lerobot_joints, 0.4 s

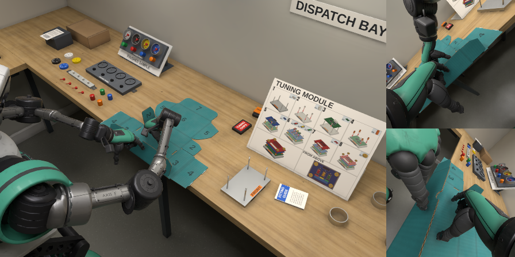R joints 64 18 -60 62 85 -68 -53, 565 -8 894, 0 1 -100, 12 99 1, 67, tips 19 -10 122, 16 100 125, 6 44 74, -10 40 66, -22 39 60. L joints 58 28 -74 118 22 -88 69, 432 -22 930, 7 -1 -100, -98 19 -7, 71, tips 15 13 123, 16 -104 124, 6 -43 74, -10 -41 66, -22 -39 60. Torso joints 297. Base. Camera -52 -802 1886, 54 50 -68, 68 -73 0
{"right_j1.pos": 64.4, "right_j2.pos": 17.9, "right_j3.pos": -59.9, "right_j4.pos": 61.8, "right_j5.pos": 85.2, "right_j6.pos": -68.0, "right_j7.pos": -53.0, "right_grip.pos": 70, "right_thumb_x.pos": 18.5, "right_thumb_y.pos": -10.5, "right_thumb_z.pos": 122.5, "right_index_x.pos": 16.2, "right_index_y.pos": 100.2, "right_index_z.pos": 125.2, "right_middle_x.pos": 5.9, "right_middle_y.pos": 43.5, "right_middle_z.pos": 74.1, "right_ring_x.pos": -10.3, "right_ring_y.pos": 40.1, "right_ring_z.pos": 66.5, "right_little_x.pos": -21.6, "right_little_y.pos": 39.1, "right_little_z.pos": 59.9, "left_j1.pos": 57.8, "left_j2.pos": 28.0, "left_j3.pos": -74.2, "left_j4.pos": 118.3, "left_j5.pos": 21.9, "left_j6.pos": -87.5, "left_j7.pos": 68.7, "left_grip.pos": 74, "left_thumb_x.pos": 15.2, "left_thumb_y.pos": 12.5, "left_thumb_z.pos": 122.6, "left_index_x.pos": 16.2, "left_index_y.pos": -103.5, "left_index_z.pos": 124.1, "left_middle_x.pos": 6.0, "left_middle_y.pos": -43.3, "left_middle_z.pos": 74.1, "left_ring_x.pos": -9.8, "left_ring_y.pos": -40.5, "left_ring_z.pos": 66.2, "left_little_x.pos": -21.6, "left_little_y.pos": -39.5, "left_little_z.pos": 59.6, "t1.pos": 297.3, "forward.pos": 0.0, "left.pos": 0.0, "turn_left.pos": 0.0}

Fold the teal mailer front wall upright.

{"right_j1.pos": 63.9, "right_j2.pos": 17.6, "right_j3.pos": -60.2, "right_j4.pos": 60.7, "right_j5.pos": 84.9, "right_j6.pos": -67.6, "right_j7.pos": -53.6, "right_grip.pos": 55, "right_thumb_x.pos": 17.5, "right_thumb_y.pos": -8.5, "right_thumb_z.pos": 122.5, "right_index_x.pos": 15.6, "right_index_y.pos": 90.9, "right_index_z.pos": 126.8, "right_middle_x.pos": 5.9, "right_middle_y.pos": 43.5, "right_middle_z.pos": 74.0, "right_ring_x.pos": -10.4, "right_ring_y.pos": 40.2, "right_ring_z.pos": 67.1, "right_little_x.pos": -21.3, "right_little_y.pos": 39.2, "right_little_z.pos": 59.9, "left_j1.pos": 55.3, "left_j2.pos": 29.6, "left_j3.pos": -79.1, "left_j4.pos": 125.5, "left_j5.pos": 13.5, "left_j6.pos": -90.0, "left_j7.pos": 74.4, "left_grip.pos": 74, "left_thumb_x.pos": 15.2, "left_thumb_y.pos": 12.4, "left_thumb_z.pos": 122.6, "left_index_x.pos": 15.1, "left_index_y.pos": -104.4, "left_index_z.pos": 123.8, "left_middle_x.pos": 6.0, "left_middle_y.pos": -43.3, "left_middle_z.pos": 74.2, "left_ring_x.pos": -9.9, "left_ring_y.pos": -40.6, "left_ring_z.pos": 66.2, "left_little_x.pos": -21.0, "left_little_y.pos": -39.2, "left_little_z.pos": 58.9, "t1.pos": 297.7, "forward.pos": -0.2, "left.pos": 0.1, "turn_left.pos": 0.0}
